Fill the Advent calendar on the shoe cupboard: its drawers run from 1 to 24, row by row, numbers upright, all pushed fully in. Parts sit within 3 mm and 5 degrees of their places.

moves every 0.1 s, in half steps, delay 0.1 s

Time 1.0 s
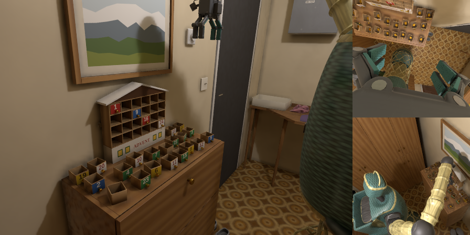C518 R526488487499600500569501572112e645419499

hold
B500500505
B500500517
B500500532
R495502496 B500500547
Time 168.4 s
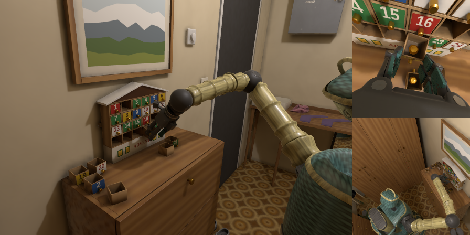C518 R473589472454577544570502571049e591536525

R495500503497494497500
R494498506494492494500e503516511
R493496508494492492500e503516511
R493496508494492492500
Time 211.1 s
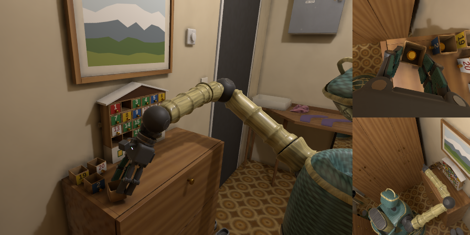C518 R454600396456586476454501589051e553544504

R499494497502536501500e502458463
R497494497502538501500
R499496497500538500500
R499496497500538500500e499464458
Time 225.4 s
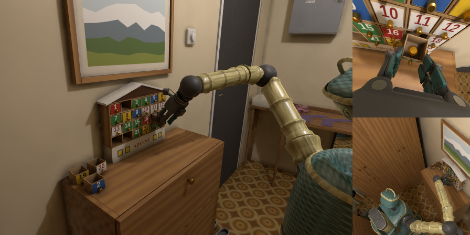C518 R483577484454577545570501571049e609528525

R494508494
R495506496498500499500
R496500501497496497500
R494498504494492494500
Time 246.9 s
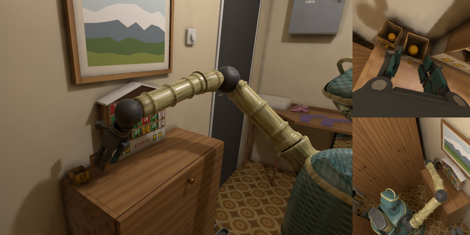C518 R435595423456586525549500587049e551528485

R578482543508518509500e565464528
R572486568507520511500e568468535
R566486575508520509500e566474535
R554488571508520509500e559480530
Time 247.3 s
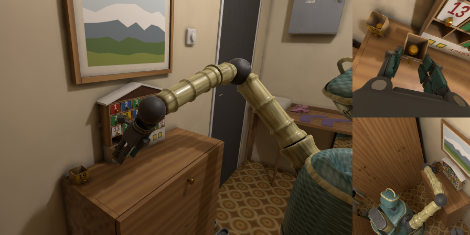C518 R452591430453582533559501581049e565520490

R544490565506518508500e549486525
R526492555504514506500e536492518
R510494546505510504500e521498513
R498498531
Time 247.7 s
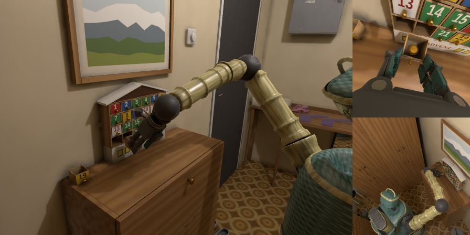C518 R461588444453578542568502573049e576517497

R492498518
R493500508500502500500
hold
hold
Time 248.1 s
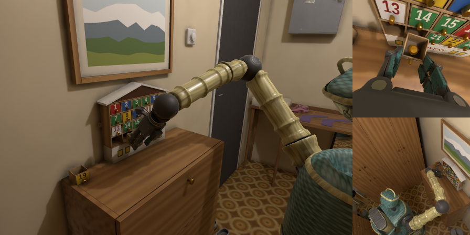C518 R460588449454577544570501571049e577517498

hold
hold
R496500501
R492500504
R491500508
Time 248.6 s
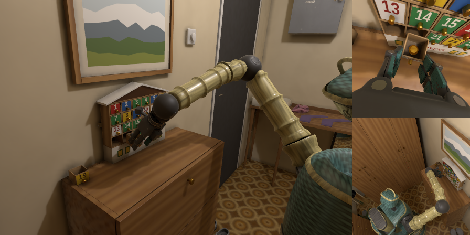C518 R460588449454577544570501571049e576517498

R491500508
R492500506
R491502503
R492504499
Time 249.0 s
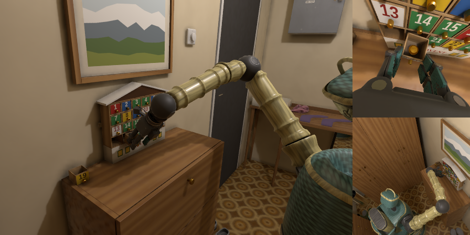C518 R458588450454577544570501571049e576518498

R495506496
R496508494
R496504499
R495502503497496497500
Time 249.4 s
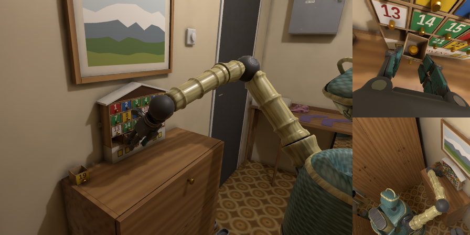C518 R457589450454576545570501571049e574518497

R494500506494492494500
R493498508492490491500
R493498508492492491500e499520523
R493498508494492492500
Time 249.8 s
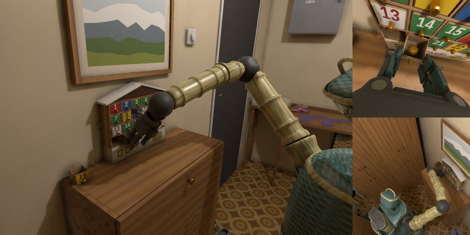C518 R456588451455579541568501574049e575519499

R493498508494492494500
R494498506494492492500
R493498508494492492500
R496498507496492494500
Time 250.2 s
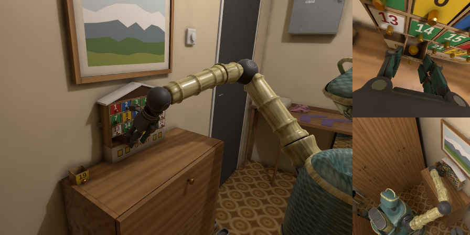C518 R455587453457583535564500577049e575522503

R495498509496494494500
R493496508496494494500
R493498508
R493500508
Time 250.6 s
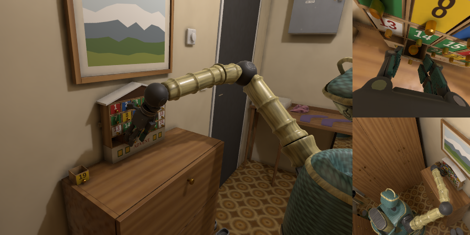C518 R454587455459586530560500580049e575524505

R492500506
R490500505
R492500504
hold
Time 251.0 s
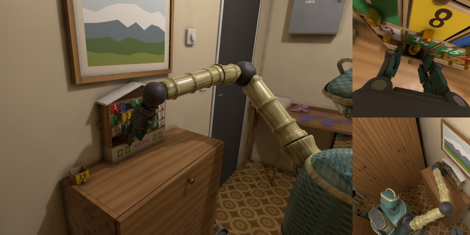C518 R452587456459586530560500580049e575525505

hold
R500500500500500500512
hold
hold
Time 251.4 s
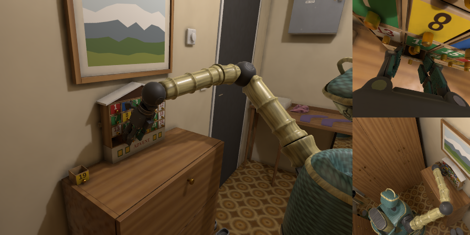C518 R452587457459586530560500580052e574525505

hold
R503500499
R512502489e503502505
R526506479
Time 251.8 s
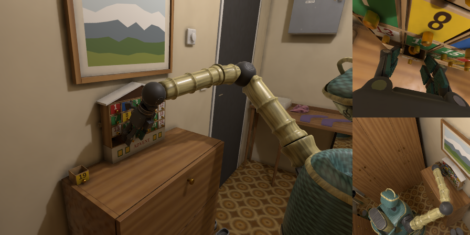C518 R452587456459586530560500580061e575525505

R526506479
R518504485
R506502494
hold
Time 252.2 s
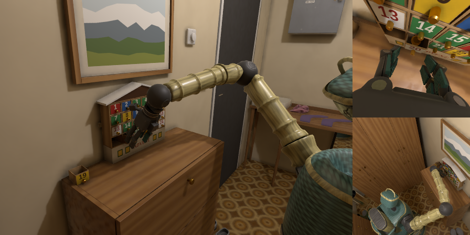C518 R457588453459586530560500580061e576524506

R500500500498500499468
hold
hold
hold
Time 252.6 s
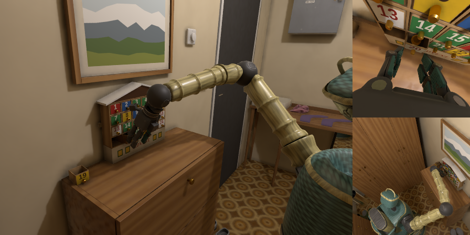C518 R457588453459587529560501580035e576524506

hold
R492500506
R481500513
R475500517
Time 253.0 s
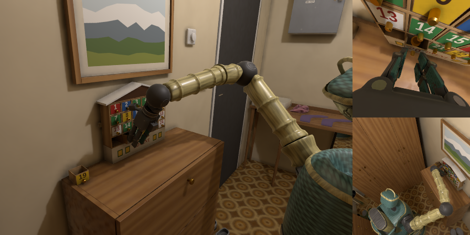C518 R456588454460587529560501580029e576524506

R475500517e487510502
R484498511e491510503
R492498506
R497498503
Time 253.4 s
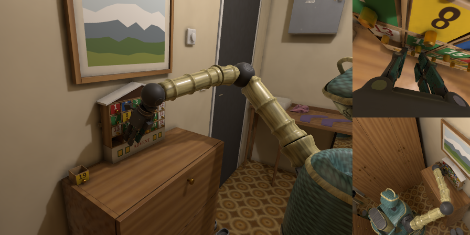C518 R451588457460587529560501580029e574526506

R497500503
hold
hold
R506500494
R516500482
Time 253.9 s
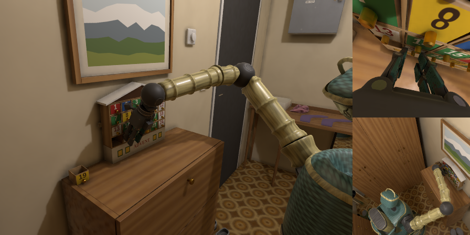C518 R451588457460587529560501580029e574526506

R518500458502500501500
R507502435502500501533e479486468
R479508417500502500500e451490450
R451510414e432496433
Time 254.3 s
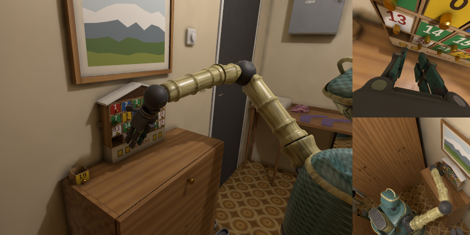C518 R454588448459586530560501580029e573523502

R439510412501502498500e425500422
R437510412500502500500e425504420
R436508413500502500500e428506419
R438510414500502500500e432512418
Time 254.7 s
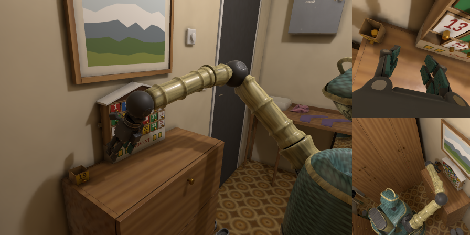C518 R442590430461587531561500579062e557523486

R442510420499502502500e441514424
R447508430501502503500e449516430
R458504444501502503500e459514444
R468504456
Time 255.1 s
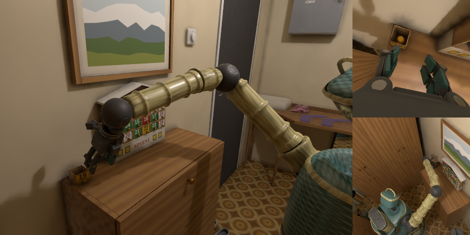C518 R430592413462587532563499578062e544526469

R478504470
R485502480
hold
hold
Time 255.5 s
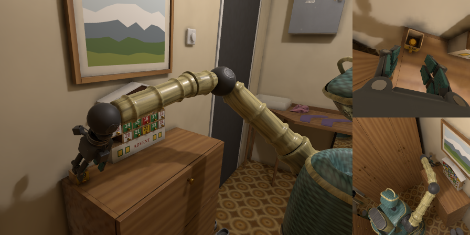C518 R424593405462587532563500577062e539528461

hold
hold
R495510503500502500500
R489524507
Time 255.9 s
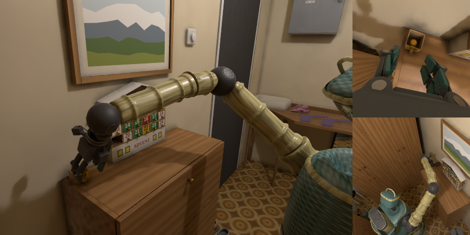C518 R424593405461586532563500577062e539528461

R481540513e484524505
R477548518500502500500e480530508
R477544520
R477528518
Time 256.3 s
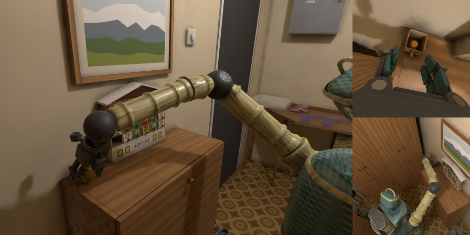C518 R421601408462587533565500576062e536532462

R483514513
R488506511
R494502504
hold
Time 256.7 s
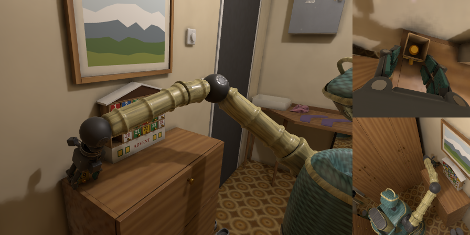C518 R417605411462587533565500576062e534535462

R500500500500500500475
hold
hold
hold
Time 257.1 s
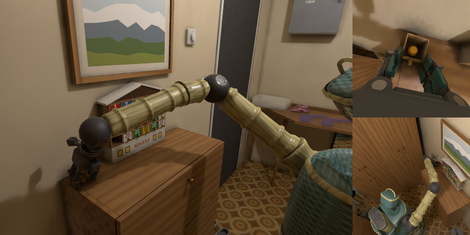C518 R416605411462587533565500576049e534535462

hold
hold
R503486499
R508472494
R520452485e515480501
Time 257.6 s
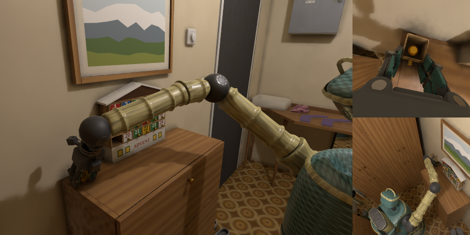C518 R417604411462587533565500576049e534535462

R535442478e523472501
R558452477501502503500e536460506
R581470485503502503500e549452516
R586480520504504506500e559452539
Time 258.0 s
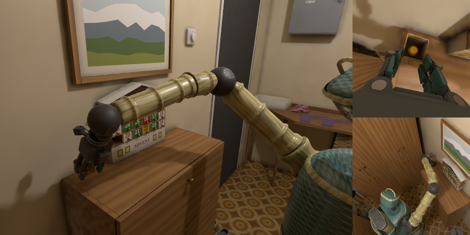C518 R426594407461586533565500576049e539528462

R582484557506506506500e568456556
R575488578506506506500e572464562
R570488582508506507500e573470560
R561488577508506507500e568474556
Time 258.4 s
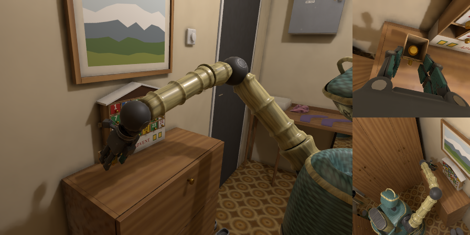C518 R443590419457582538568501574049e553519473

R551488574508504507500e559480549
R534492564506504506500e546490540
R516494552
R499498534502502501500
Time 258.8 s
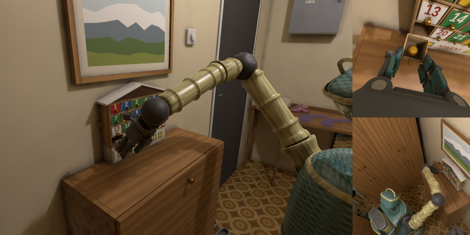C518 R453588433453577543569502572049e566515484

R491498520
R493498508
hold
R500500500
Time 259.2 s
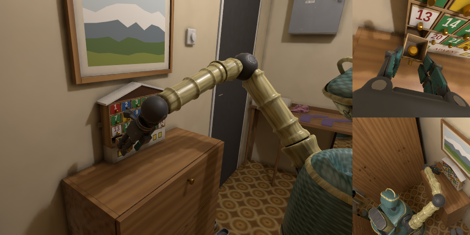C518 R452588437454577544570501572049e568515486

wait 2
R497500503
R494500506
R491500508
R491500508
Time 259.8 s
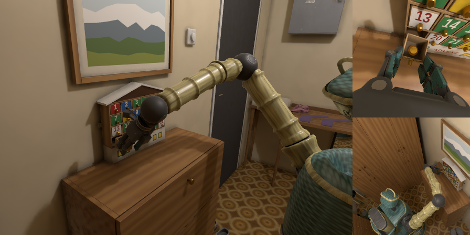C518 R451588438454577544570501572049e568515486

R492500506
R492502504
R494504500
R493508496
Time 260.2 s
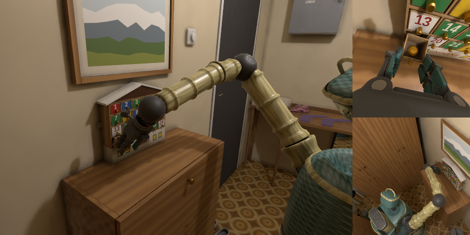C518 R449588439454577544570501572049e567516487

R494508494
R494506498500498500500
R495500503497494497500
R494498506494492494500e500516525
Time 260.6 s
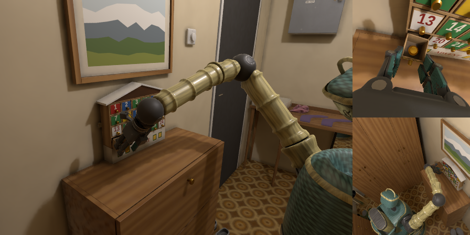C518 R448589439454577545570501571049e566516486

R493496508494492494500e499518527
R494496506494492494500
R494496506494490492500
R496496507494490494500
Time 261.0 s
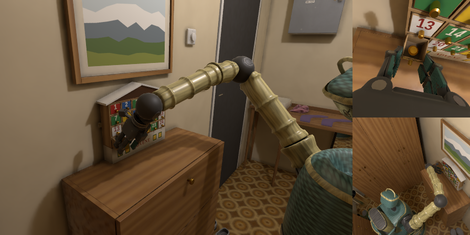C518 R447588441455580539567501574049e566519490

R496496507494492494500
R493496508496492494500
R493496508496492494500
R495494509494494494500
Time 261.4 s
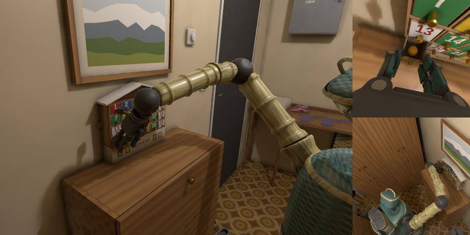C518 R447587442458584534562500578049e566521493

R495494509496494494500
R494496506
R492498506
R492500506500500500500
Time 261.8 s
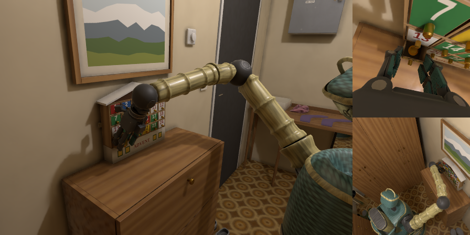C518 R445586444459586530559500581049e566523496

R492500506
hold
hold
R500498500
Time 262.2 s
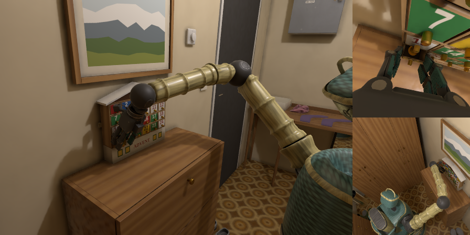C518 R444587446460587530559500581049e565523496

hold
hold
hold
R500500500500500500512
hold
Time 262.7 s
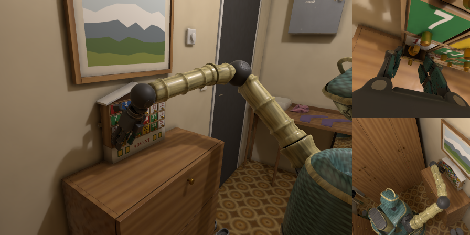C518 R444586446459586530559500581049e565523496

hold
hold
R509502491
R524506478e508496503
